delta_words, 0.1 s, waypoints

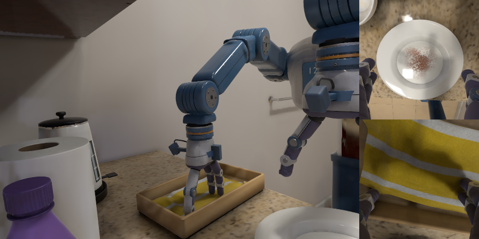R 41 263 517, 2 100 0, 51 -1 86, 122, tips 0 -71 145, 12 68 146, -12 68 147. L 205 139 310, 0 100 0, -58 0 81, 126, tips 0 75 145, 12 -74 147, -12 -74 147. Camera 302, -1 14 99, 100 6 0

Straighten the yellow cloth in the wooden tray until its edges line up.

R left 1 down 2 tipaway 0 open 4t500498500i500503500m500502500 L left 1 tipaway 0
